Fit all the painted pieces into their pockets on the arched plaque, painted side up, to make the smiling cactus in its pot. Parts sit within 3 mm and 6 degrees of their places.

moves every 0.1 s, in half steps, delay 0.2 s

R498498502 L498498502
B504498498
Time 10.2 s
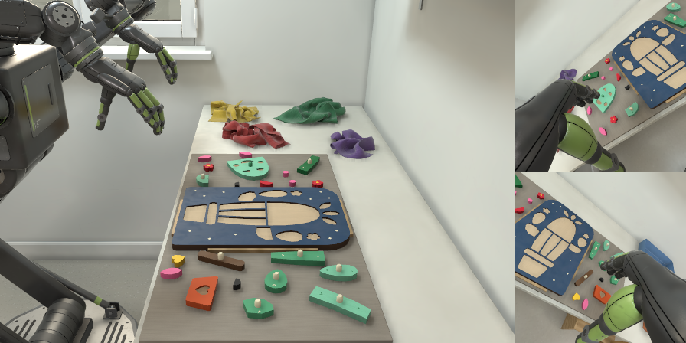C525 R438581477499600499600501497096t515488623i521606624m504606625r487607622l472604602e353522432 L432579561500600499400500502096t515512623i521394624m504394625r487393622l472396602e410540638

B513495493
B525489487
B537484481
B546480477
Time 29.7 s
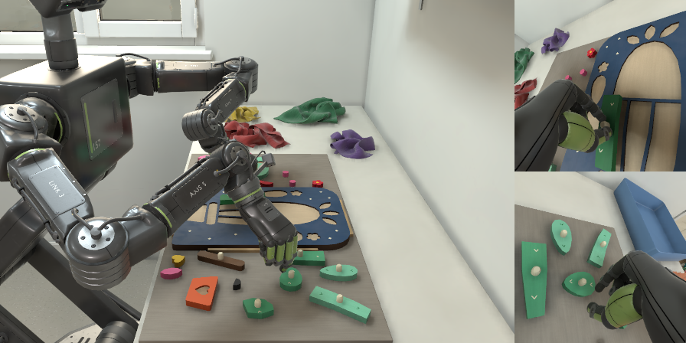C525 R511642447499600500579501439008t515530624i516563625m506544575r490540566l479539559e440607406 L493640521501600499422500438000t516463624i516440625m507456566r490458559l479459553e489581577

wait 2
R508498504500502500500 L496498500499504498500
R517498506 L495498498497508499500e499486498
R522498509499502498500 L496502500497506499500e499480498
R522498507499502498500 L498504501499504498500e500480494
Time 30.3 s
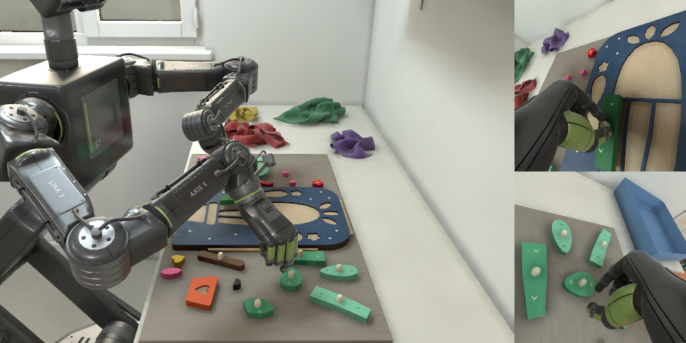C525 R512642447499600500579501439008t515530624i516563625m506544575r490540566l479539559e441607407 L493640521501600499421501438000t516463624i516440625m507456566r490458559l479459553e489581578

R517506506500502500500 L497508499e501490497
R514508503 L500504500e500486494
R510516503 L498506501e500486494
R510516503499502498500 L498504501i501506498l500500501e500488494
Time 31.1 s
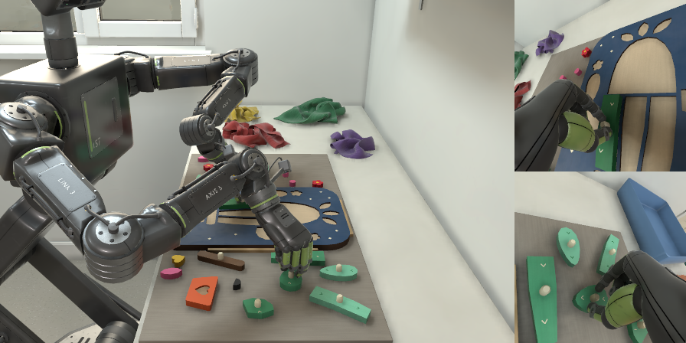C525 R519647449499600500578500437008t515530624i516563625m506544575r490540566l479539559e445608412 L493644521502600499419501441000t516464625i516441625m507456566r490458559l478459554e489573575

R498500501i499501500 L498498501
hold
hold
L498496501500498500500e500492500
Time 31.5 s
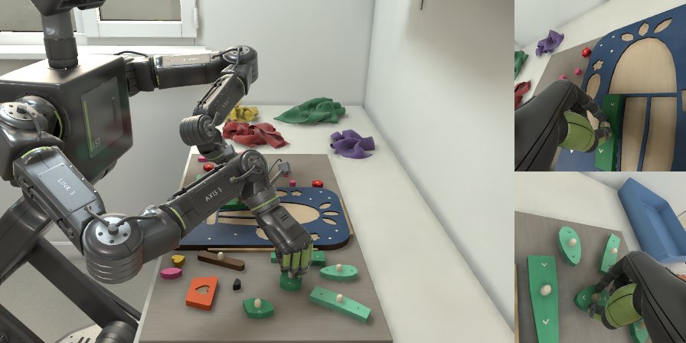C525 R519647449500600500578500437008t515530624i515563625m506544575r490540566l479539559e445608412 L493644521502600498419501441000t516464625i516440626m507456567r490459559l478459554e489573575

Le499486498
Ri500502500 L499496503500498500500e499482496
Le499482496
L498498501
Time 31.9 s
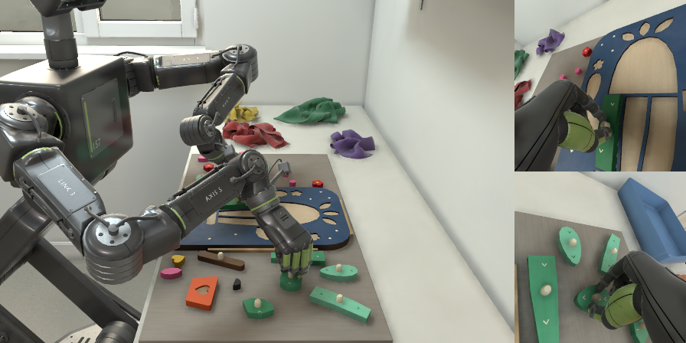C525 R519647449500600500578500437008t515530624i515563625m506544575r490540566l479539559e445608412 L493643521502600498420501441000t515464625i516441626m507456567r490459559l478459554e489572575

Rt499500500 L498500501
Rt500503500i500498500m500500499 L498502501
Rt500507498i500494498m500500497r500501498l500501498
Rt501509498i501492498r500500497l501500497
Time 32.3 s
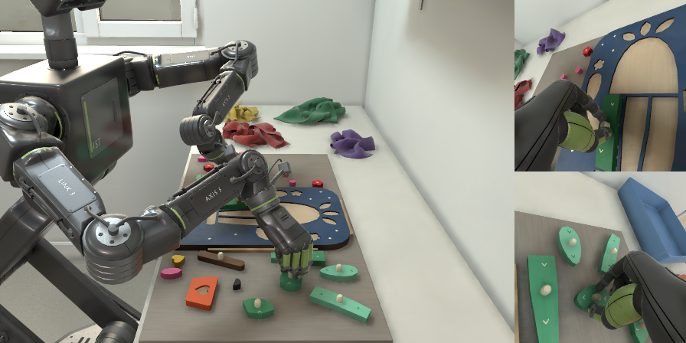C525 R519647449500600500578500437009t515530624i515564625m506544575r490540566l479539559e445608412 L493643521502600498420501440000t515464625i516441626m507456567r490459559l478459554e489569574

Rt500497501i500502501m500500501r500500501l500500501
Ri499505502m500500502l500500502
Rt499493502i499506502
Rt500503501i500498501 L499500503t500496499i500503499
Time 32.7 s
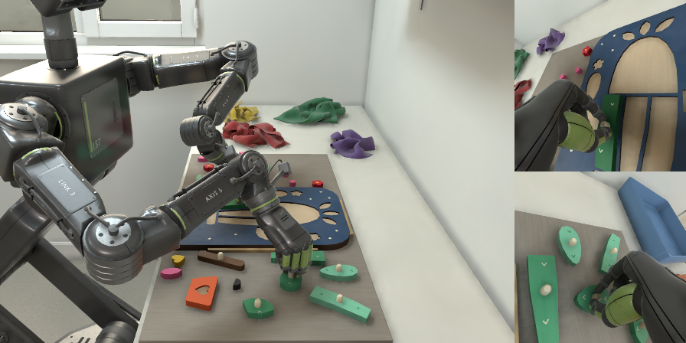C525 R519647449499600500578500437002t516535623i516560624m506544573r490540564l479539558e445608412 L493644521502600498420501440000t516464625i516441626m507456567r490459559l478459554e489570574

R498502501t500506500i501495500 Lt500499500i500501500
Rt500508500i501493500 L498502501500498500500t500501500i500499500
R496504501t500508499i501493499 Lt500503500i500497500
Rt500503499i500497499 L499500503t500506500i500495500
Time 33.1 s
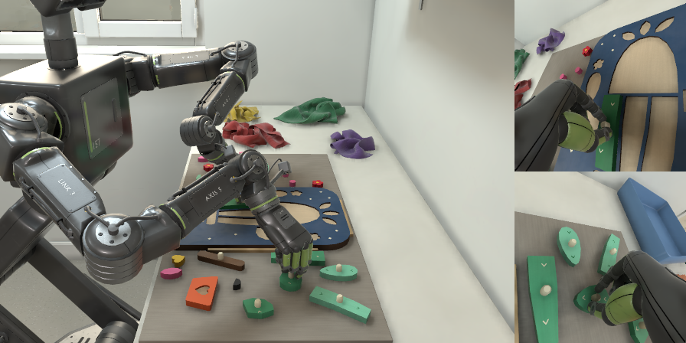C525 R519647449500600500578500437002t515534625i516560626m506544574r490540566l479539560e445608412 L493644521502600498420501440001t516464625i516440626m507456567r490459559l478459554e489570574

Rt501507497i501493497m500500499r500500499l500500499 L499492503t499509500i499493500m500500502r500500502l500500502
Rt501511496i502488496m500500497r500500497l501500497 L501482502500504500500t499509500i499493500m500501504r500502503
R496496500t501513496i502487496 L511474511499520498500t499504500i499499500r500502503
R496484501500498500500m500500497r500500497l501501497 L522472524499538498500t500499500m500501503r500501503l500500502
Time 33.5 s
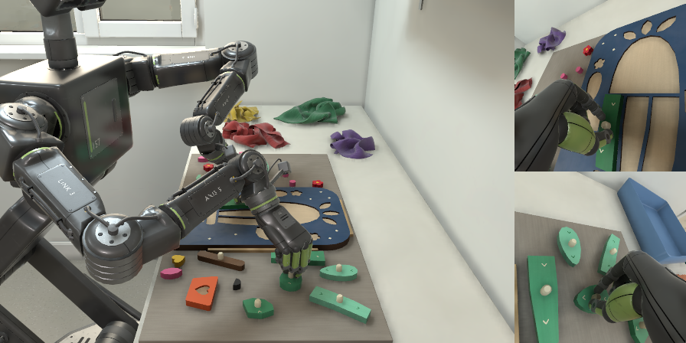C525 R519647449500600500578500437000t515536625i516559626m506544574r490540566l478539559e445608411 L493643521502600498420500440011t515471625i516434626m507456568r490459560l478459555e489569575

R498464505500494500500t501511496i501490496m500500497r500500497 L528480534499554498500t500498500m499500502e478470585
R499448513500486500500t501507498i501493498m500500497r500500497l500500498 L528492541500564500500m499500502r500500502e469478599
R500452528500466500500t501506498i501495498m500500497r500500497l500500498 L522498543502568499500r500500502l500500501e460490611
R499464543500446500500m500500497r500501498 L514500542501568497500m500499502r500499502l501502502e450500613
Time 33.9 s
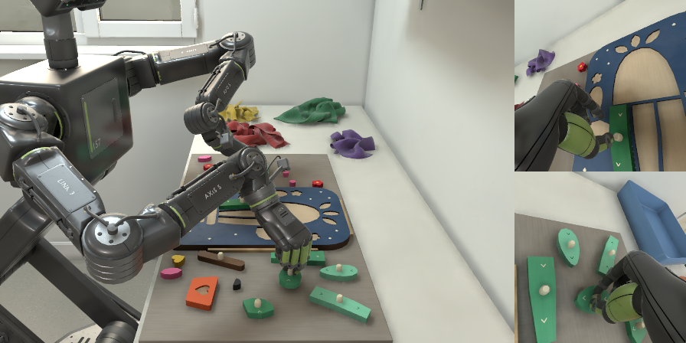C525 R519644449499600500579500438000t515537625i516558626m506544570r490540562l479540556e445607411 L497639526502600498407501462011t515472625i515434626m507458572r490460564l478459557e486564586

R499478549500438500500i501494498l500501499 L505498541499568498500e439504610
R499486549500436500500i501493498r499502499 L498498539500570500500e430506605
R500494547500436500500t501508498i501492498 L489498538502570499500e426520598
R500498547501436502500t501509497i501491497m500500499r500501499l500500499 L481498539502570499500e422532587
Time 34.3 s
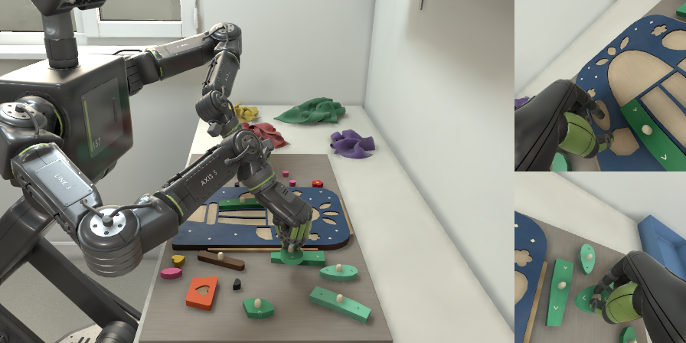C525 R519636457499600500595500469000t515536624i516558626m507544566r490541559l479540554e445603409 L500639535502600497401502513011t515472624i515434626m506457574r490460566l479461559e476563611

R500498547501438502500t501510497i501490497m500500498r500501498l500501498 L472500540503568501500e421536579
R500498547502440499500t501512496i502488496m500501498 L467498538503566501500
R500498545502442499500m500501498r500501498 L460498536502564499500
R498498541502442499500t501511496i502489496 L455498534502564499500
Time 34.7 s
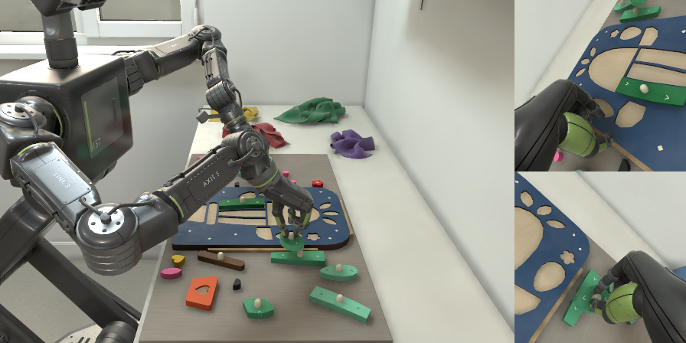C525 R520636469499600499597501523000t515536624i516558626m507544565r490542557l478541552e445602409 L496639545501600498424502566011t515472624i515434626m506457574r490460566l479461559e455570633

R498498541502442499500t501510497i501490497m500500499l500500499 L448498532500564500500e442528534
R499504543500442500500t501511497i501489496 L440498533500566500500e447534529
R500510540500446500500t502512496i502488496 L428500536503568501500e451528523
R500518534502452499500 L418498537503570501500
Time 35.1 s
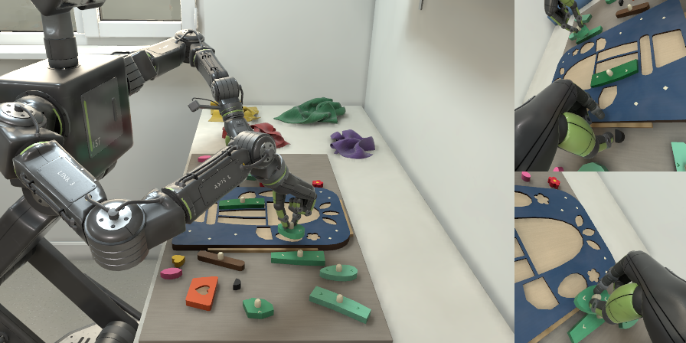C525 R520636478499600500582501558000t515537624i516558626m507545563r490543556l478542551e447601412 L487639551501600498457502590011t515472624i515434626m506457574r490460566l479461559e445574639

R498520522502468499500 L417500535503566501500
R497516510500484500500t501512496 L424506531504558500500
R498510501t501510497i501490496 L442512522504544500500
Rt500507498i500493498 L464512511503524501500
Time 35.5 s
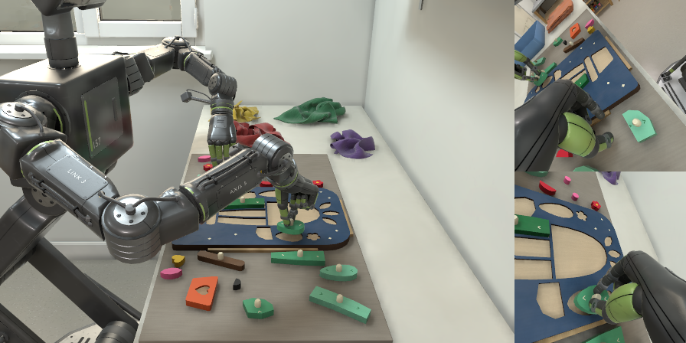C525 R520640485499600500558501582000t515537624i516558626m507545563r490543556l478542551e451603418 L472639559501600499504501600011t515472624i515434626m506457574r490460566l479461559e434579644

R499500498t500506498i500495498m500499501r500499501l501500501 L482510504503510501500
Rm500499502r500499502l501499502
Ri501494498m500499503r500499502l501499502 L497500499500502500500
Rr500500502
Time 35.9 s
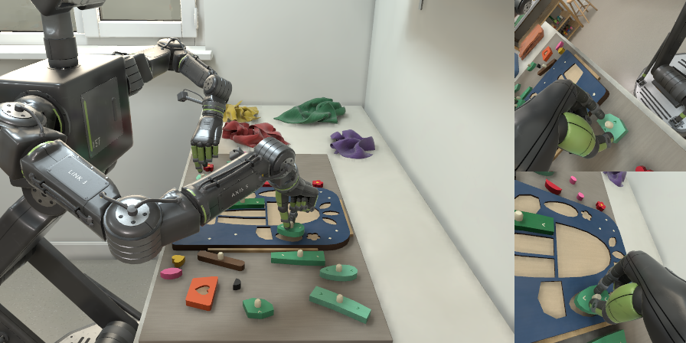C525 R520641486499600500556501583000t515536624i516558626m507545563r490543556l478542551e452604418 L463642563501600500525499597011t515472624i515434626m506457574r490460566l479461559e431581645

hold
R497498497502500499500 L499500496t500496499i500505499
R494498496504502500500 L501506491t500492498i501509498m500500497r500500497l500500498
R493500494505502502500 L500514489497500499500t500497499i500503499m500499500r500500499l501500500
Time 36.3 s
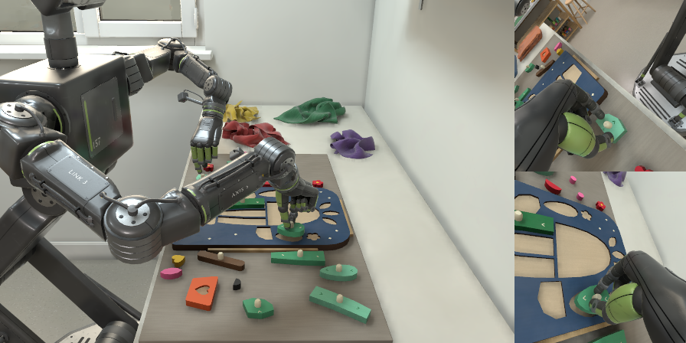C525 R520641486499600500556501583000t515536624i516558626m507544566r490542559l479541553e451604418 L463642563501600500526500597011t515472624i515434626m506457574r490460566l479461559e431580645

R494504496 L499518492t500502501i500498501m500500501r500500501l500500501
R497504497 L499516496
R497504499 L497512499
R499504498500502500500 L497508499
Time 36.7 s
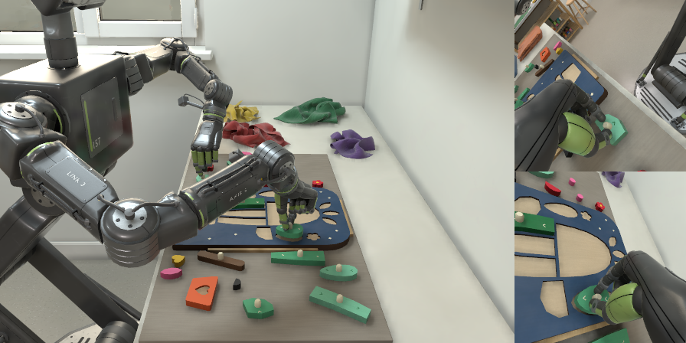C525 R520642485498600502557499582000t515536624i516558626m507544566r490542559l479541553e451605417 L463645561502600499526500597005t515468624i515438625m506456573r490460565l479461559e433580644

R497504499t501506499l500500501
R497504499
R499504498 Li499499500
R499504498
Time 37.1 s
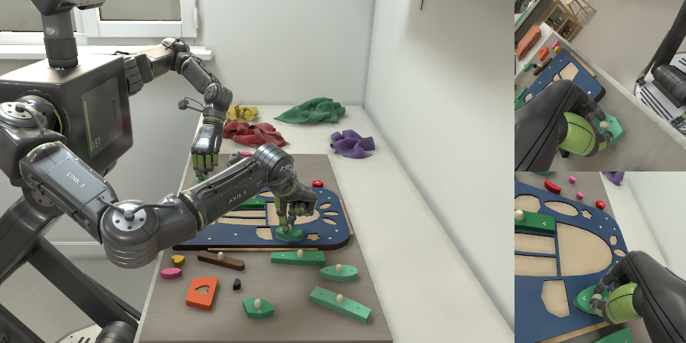C525 R520643485498600502557499582000t515536624i516558626m507544566r490542559l479541553e450605417 L463647561502600499526501597008t515470625i516437626m506457574r490460566l478461560e433580644

R497500499
hold
hold
R497500499t501504499i501495499 L499500496t500494500i500505500
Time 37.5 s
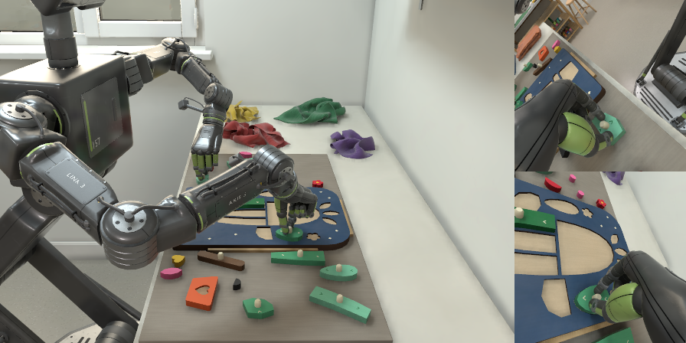C525 R520644485498600502557499582000t515536625i516558626m507544566r490542559l478541554e450606417 L463647561502600499526501597008t515470625i515437626m506457574r490460566l478461560e433580644

Rt500501500i500498500
Rt500499500i500501500 Lt500494500i501506500
Rt500497500i499503500 Lt500494500i501507500
R497492499t500495500i499505500 Lt500498499i500503499
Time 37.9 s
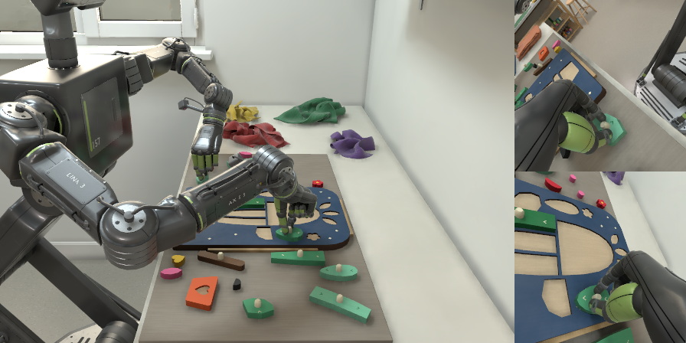C525 R520644485498600502557499582001t515536625i516559626m507544566r490542559l478541554e450606417 L464647561502600499526501597002t515466625i515440626m506457574r490460566l478461560e434580644

R496482495500502500500t500491499i499508499m500499503r500500502l500499502 Lt500493497i501507497m500500499r500500499l501500499
R492474473500516500500i499505499m500498504l501498503 L498494501t501489496i502511496m500500497r500500497l501500497
R484472446500532500500t500497500i500502500m500498504 L497482499t501488496i502512496
R475480422500550500500m500500502r500500502l501499502 L498462494t501488496i502512496m500500497r500500497l501500497
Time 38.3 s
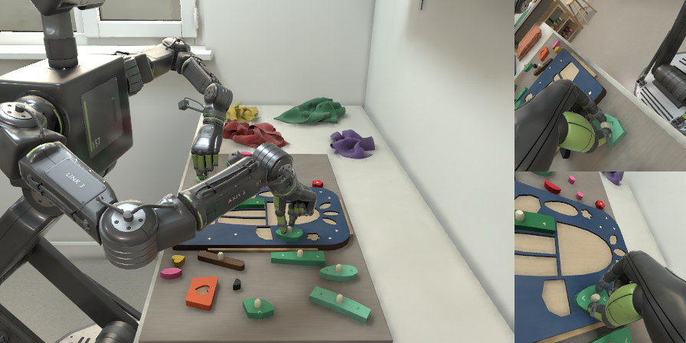C525 R519642484498600502559500581010t515529624i515565625m507543568r490542560l478540555e450605417 L464647561501600499526501597000t515465624i516442626m506457574r490460566l479461559e434580644

R469492405498562501500i500499500m500500502l500500502 L503450486m500500497r500500497l501500497
R469498401498566501500r500500502e436488437 L521452460m500500497r500500497
R471500400498566501500m499500502r500500502 L540464430m500500497r500500497l500500498
R471500400498566501500l500500501 L552480410e617450441
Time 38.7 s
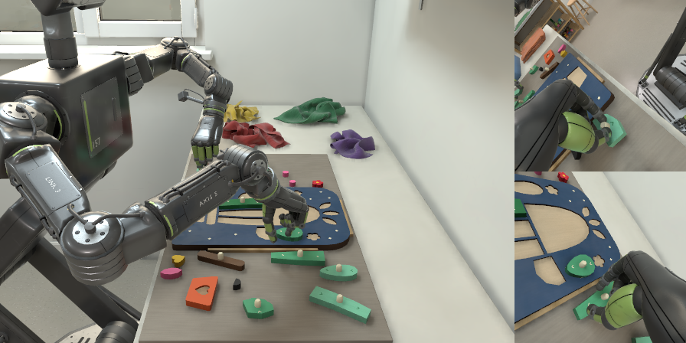C525 R514639466498600502586500552011t515528625i515566625m507542572r490542563l479539558e440604405 L465639558502600499526501597000t515464624i516442626m506456570r490460562l479461555e434579644

R471500400498566501500m500501501r500499501l500500501 L556492400500498500500m500500497r500499497l500499498
R469498401498566501500m500501501 L558496397
R470498402498564501500m500501501r500499501 L555498396500498500500m500500497
R473504416498556501500m500501501 L556498398m500500497r499499498l500499499e585480402
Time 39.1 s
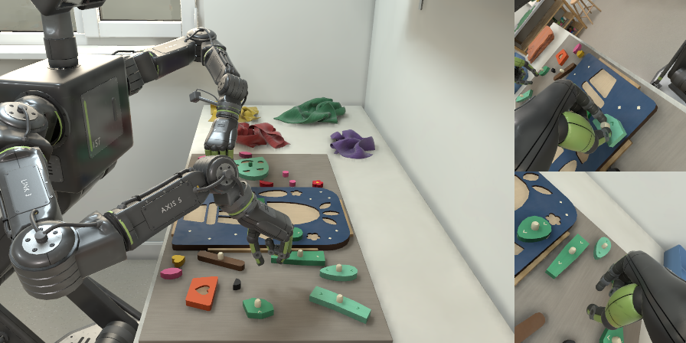C525 R507639442499600501600501498011t515528625i515566625m506542573r490541565l478539559e424601393 L478635536501600500525500597000t515464624i516442626m506456566r490459558l479460552e463569627

R479508433497544499500r500499501 L558498397e574486400
R486512463498526501500 L558498399m500499499r500499499e563496400
R493512488498512501500 L558498399r500498499l500499499e553504401
R497506499 L559500401497498499500e544510400
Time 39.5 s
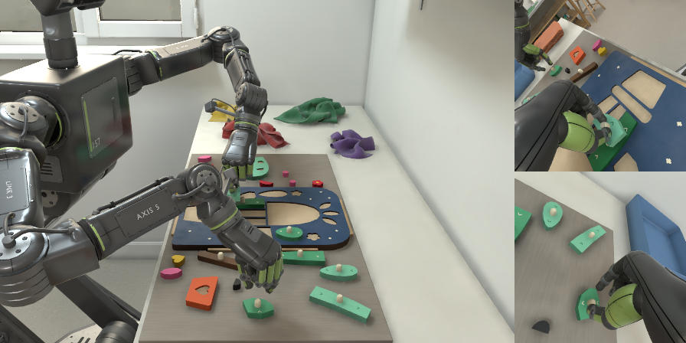C525 R502641427500600500594500467012t515528625i515566625m506543574r490540566l478539559e418601390 L490635516501600500525500597000t515464624i516442626m507456563r490458557l479459551e477566610

L556500404e536518401
L545506421e525522418
L531516446e515520439
R499498503 L517518472
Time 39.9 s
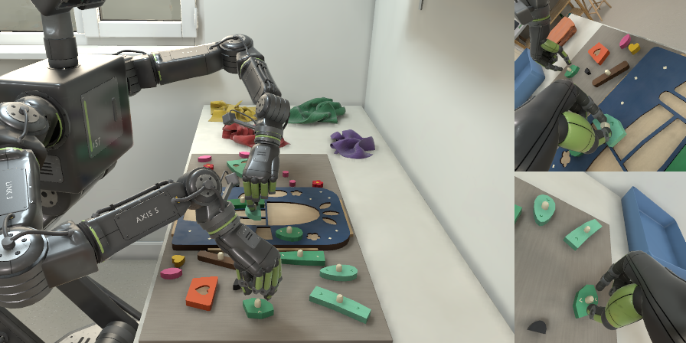C525 R502642426499600500593500464012t515528625i515566625m506543574r490540566l478539559e417601390 L502635495501600500524500597000t515464624i516442626m507455563r490457556l478458551e487568588

L506514493
L501506504
hold
hold
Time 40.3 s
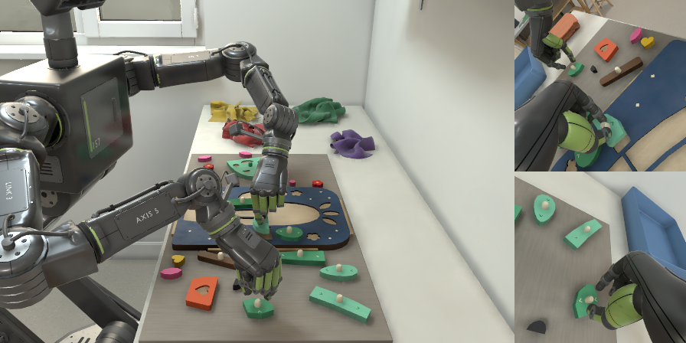C525 R502642426499600500593500464012t515528625i515566625m506543574r490540566l478539559e417601390 L506639489501600500524500597000t515464624i516442626m507455563r490457556l478458551e489571579

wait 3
R500496504
hold
Lt502489497
hold
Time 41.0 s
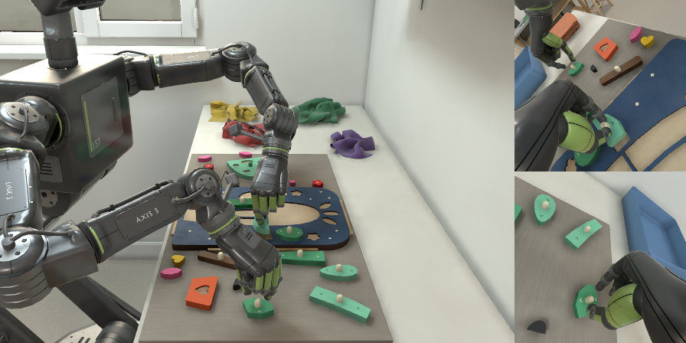C525 R502642427499600500593501464012t515528625i515566625m506543574r490540566l478539559e418601390 L506639489502600500524500597000t515464624i516442626m507455563r490457556l478458551e489571579

hold
R496504501t501504499i501497499 L503498503499496503500
R496510501t501509498i501493498m500500498r500500498l500501499 L508498505498492505500
R497516503t500503499i500499500m499500500r499500500l501500500 L507504506
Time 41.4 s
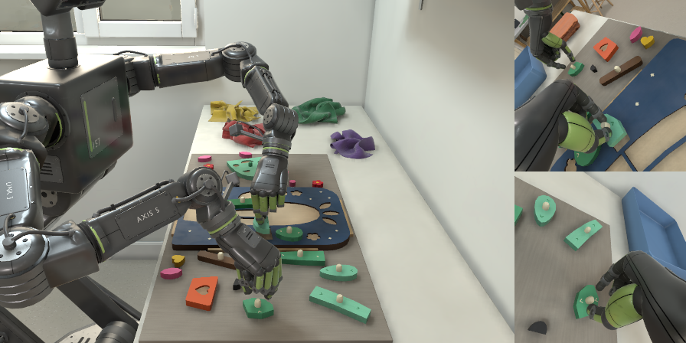C525 R502642427499600500593500464012t515528625i515566625m506543574r490540566l478539559e418601390 L506639489502600500524500597000t515464624i516442626m507455563r490457556l478458551e489571579

R499516503t500504499i500497500m500500499r500500499l501500499 L504508505499496503500
R498514501t501507498i501494498m500500497r500500497l501500497 L501512504
R498512501i501492498 L499512503500500500500
Rt499494502i499504502m500500502r500500502l500500502 L498512501
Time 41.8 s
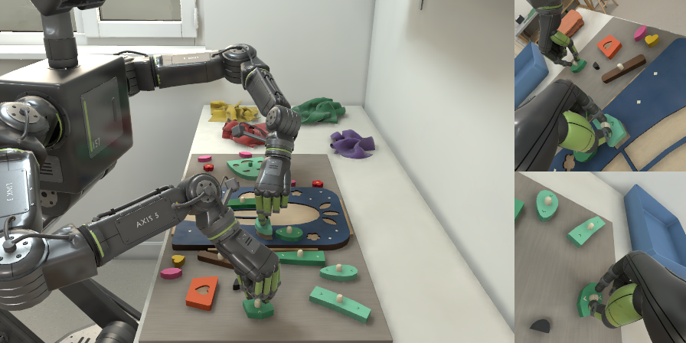C525 R502646427499600500593500464004t515533623i516562625m506543573r490540565l479539559e417602390 L507640490499600498520502598000t515464624i516442626m507455563r490457556l478458551e489573580

Rt499491502i499506502m500500502r500500502 L498508501
Rt499491502i499506502m500500502r500500502l500500502 L499506503
Rt500497501i499504501m500500502r500500501l500500501 L499504503
Rt500499500i499504500
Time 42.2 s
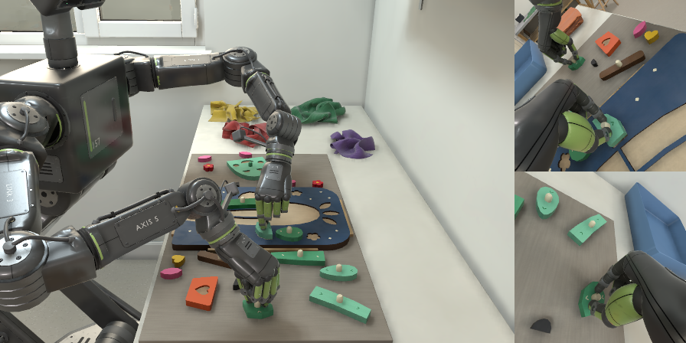C525 R502647427500600500593500464005t515532624i516561625m506543573r490540565l479539559e417603390 L507643490498600499520502598000t515464624i516442626m507455563r490457556l478458551e489575579

Ri499504500
hold
Rt500501500
Rt500505500i500497501 Lt501491497i501509497
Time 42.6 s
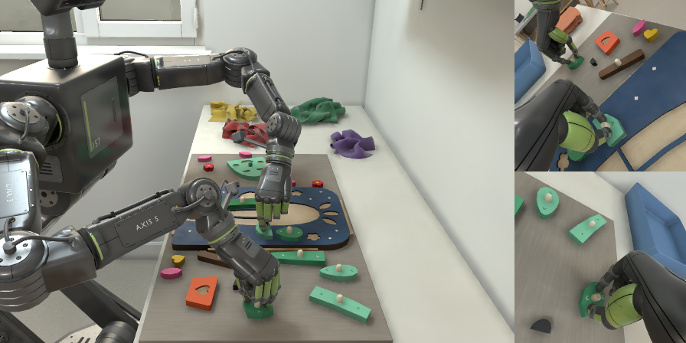C525 R502647427500600500593500464010t515528624i515565625m506543575r490540566l479539560e417603390 L507644490499600499520502598001t515464624i516442626m507455563r490457556l478458551e489575579

Rt500506500i500496500 Lt500497499i500503499
R500500500t500506500i501494500 L498500501t500501500i500499500
Rt500505500i501493500 Lt500503500i500497500
Rt500501500i501494500 L499498503t500505500i499495500
Ri501493500 L499492503t500507500i499493500m500502503r500502504l500502504
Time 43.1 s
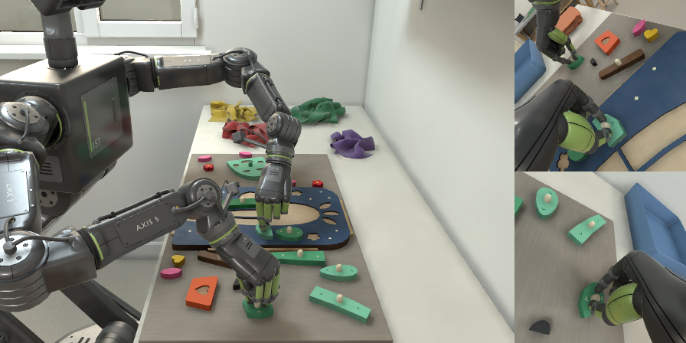C525 R502647426500600500593500464003t515534625i516561626m506543575r490540566l479539560e417603390 L507644490499600499520502598002t515466625i516441626m507455563r490457556l478458551e489575579

Rt500504499i500496499 L498482507t500507500i499495500m500502505r500501503l500501503
Rt501509498i501492497m500500498r500500499l500500499 L496474529500494500500t500503500m500501507r500502506l501502506
Rt501513496i502489495m500500497r500500497l501500497 L493472556500488500500t500499500r500501504l500500503e486468554
R497492503t501515495i502489495m500500497 L491480589502482499500t500499500r500500504l500500503e475466582
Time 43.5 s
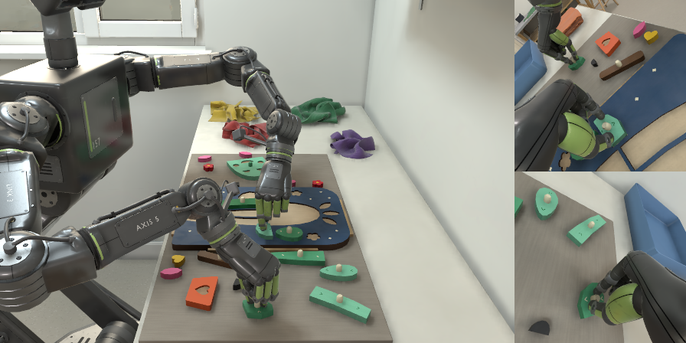C525 R502647426500600500593500464001t515534625i516556627m506543574r490540565l479539559e417603390 L507641492498600499518501598012t515473624i515434626m507457568r490459560l478460555e488573582

R495480504m500500497r500500497l501501497 L488492609502478499500t500499500m500500502r500500502l500500502e463474601
R497460510500498500500t501511497i502489496m500500497r500500497l501500497 L485498621500476500500i500501500m500500502r500500502e452482610
R497446520500492500500t501507498i501492497m500500497r500500497l500500498 L485498621500476500500m500500502r500500502e442486607
R496450557500480500500t501505499i501493498m500500497l500500498 L485498621502476499500m499500502r500500502l501500501
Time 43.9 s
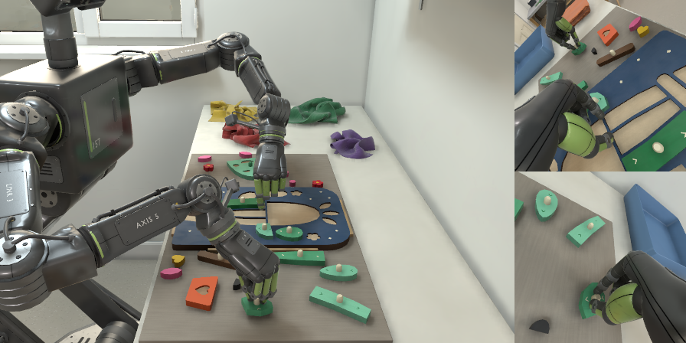C525 R502644427499600500593501464000t514536624i516557626m506543570r490540562l479540556e417602390 L505639511499600499505501600011t515472624i515434626m507457571r490459564l478460558e484568597

R493466595498468501500m500500497r499501499l500501499 L487500618502476499500r500501501
R491482619500460500500t502506498m500501498e550504526 L487500618502476499500m500499502
R491494625500456500500r500502500l500501500e552506532 L487498618502476499500m500499501
R489498626500456500500 L487498618502476499500l500501501e402536580
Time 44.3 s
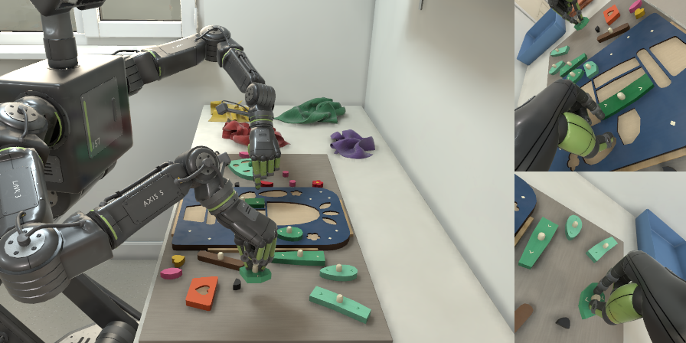C525 R501636442499600500598501482001t514535625i516557626m507544567r490540559l479540554e423601392 L502639537500600499486501599011t515472624i515434626m506457573r490460566l479460559e469567621

R490498628500456500500 L487498618502476499500
R490500628502454499500 L485498619502476499500
R489498626502454499500 L487498614502476499500
R489498624500456500500m500500501 L486504595502480499500
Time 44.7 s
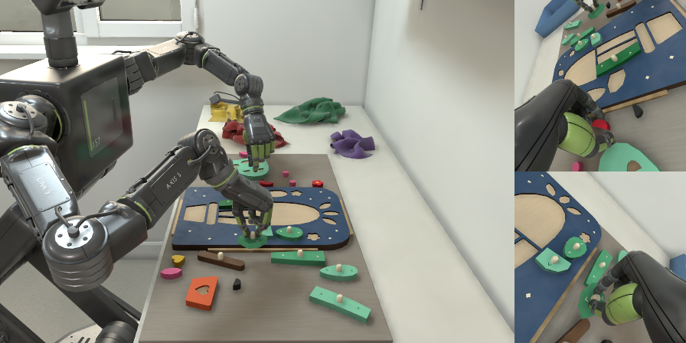C525 R499636474500600500598501520001t515535624i516557626m507544566r490542560l479541554e438604404 L499639566501600499466501594011t515472625i515435626m506457574r490460566l479461560e441576642

R491498625502456499500e560502569 L489508573502484499500
R491500625502456499500 L495510543
R489500624502456499500t500508498i501492497 L499510515
R491498623502456499500t501509498i502491497m500500499r499500499l500500499
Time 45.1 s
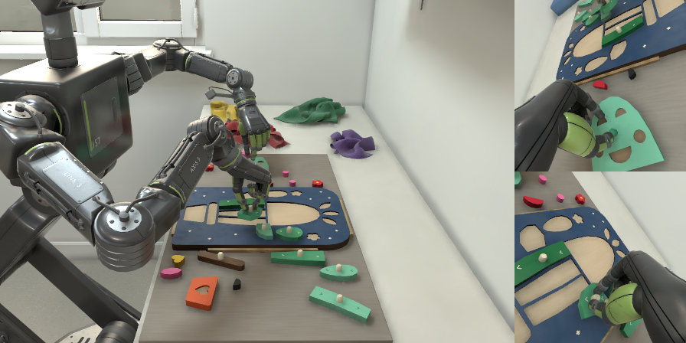C525 R498636498500600500588500548001t515535624i516557626m507544567r490542560l479541554e448605415 L496640583502600500455501589011t515472625i515435626m506457574r490460566l479461560e427581646

R491500619500458500500t501510497i502490496m500500498r499501498 L499500498500498500500
R490506600500464500500t502511497i502489496m500500497r500501497l500501498
R491512574502474499500t502512496i502488496m500500497 L497498497500500500500
R495516538502486499500t502513496i502487496 L497496497
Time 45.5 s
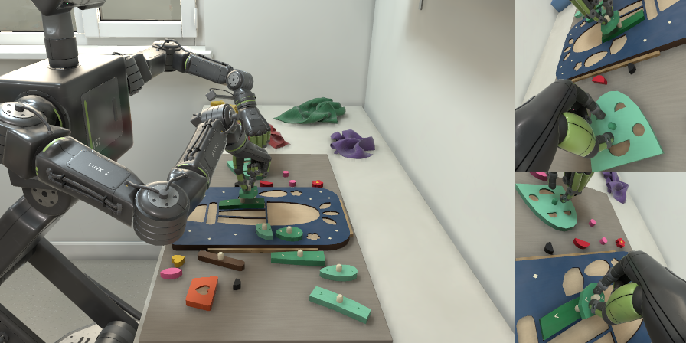C525 R496636525499600499568501573001t515535624i516557626m507545566r490542558l478541553e459605434 L497642584501600500454501589011t515472625i515435626m506457574r490460566l479461560e426582646

R498514511502494499500t501511497i501489496l500500499
Rt502509497i501490496
Rt501506499i500494498
R497498499m500500502r500500501l501499501
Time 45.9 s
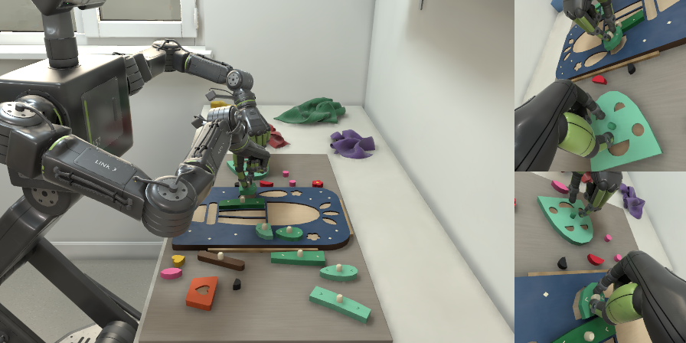C525 R496640533500600500560501580000t515535624i516557626m507545563r490543557l478542551e461607442 L496642584501600500454500589011t515472625i515435626m506457574r490460566l479461560e426582646

Rr500499502l501499502
Rm500500502 L497498499
hold
R497498497 L497498497
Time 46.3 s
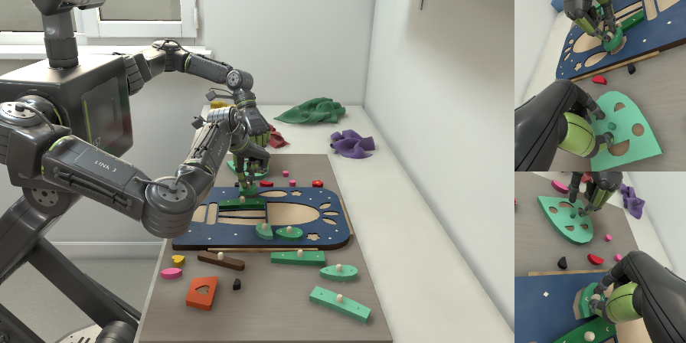C525 R496640533500600500560500580001t515535625i516558626m507545565r490542558l479541553e461607442 L496642584501600500454501589011t515472625i515435626m506457574r490460566l479461560e426582646

R498498494 L498498494
hold
hold
hold
R497502499503500503500 L497504497t500498500i500502500
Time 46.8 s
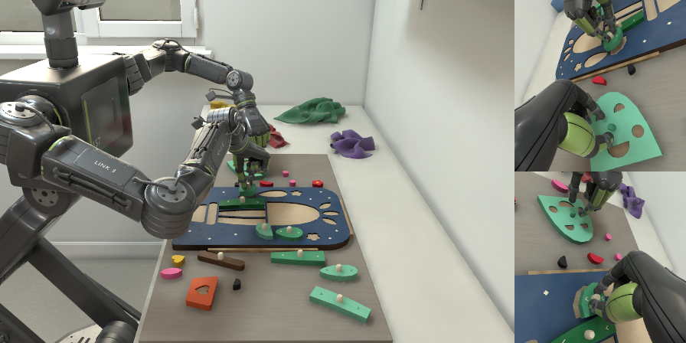C525 R496640533500600500560500580001t515535625i516558626m507545566r490542559l479541553e461607441 L496642583501600500454501589011t515472625i515435626m506457574r490460566l479461560e426582646

R496506501507500506500m500499501r500500501l500500501 L495510498
R497508499504500505500 L497516497t500499500
R497508499 L497518497
R497508499 L497516499
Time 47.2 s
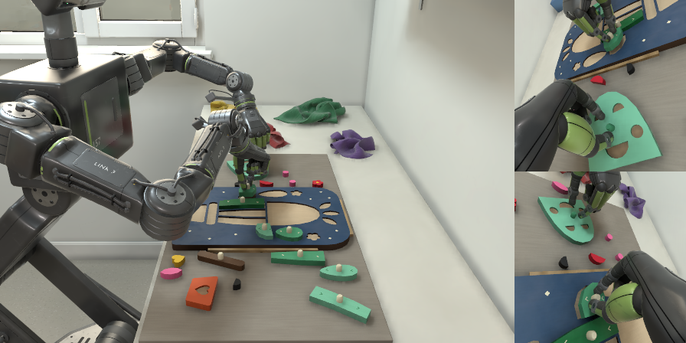C525 R495641533497600502560500580001t515535625i516558626m507544566r490542559l479540553e460608441 L496643583501600500455501589009t515470624i515436626m506457574r490460566l479461560e427582646

R497508499 L497510499
R497506499 L497504499
R497504499 L497500499
hold
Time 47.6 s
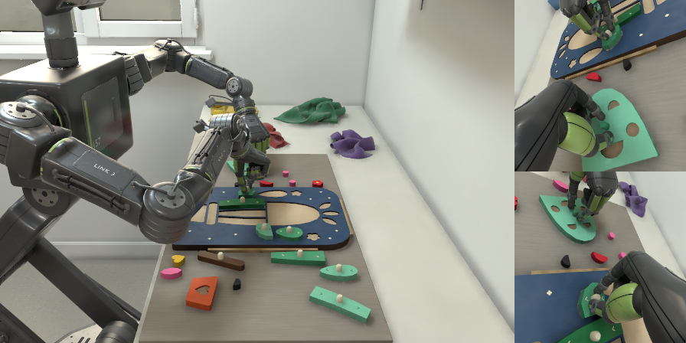C525 R495643533496600503560500580000t515535625i516558626m507544566r490542560l478540554e460610441 L496647583501600500455501589008t515470624i515437626m506456574r490460566l479461560e427582646

hold
R499498498 Li500499499
hold
Rt501505498i501495498 Lt500495500i501505500
Rt500502500i500498500 Li500503501
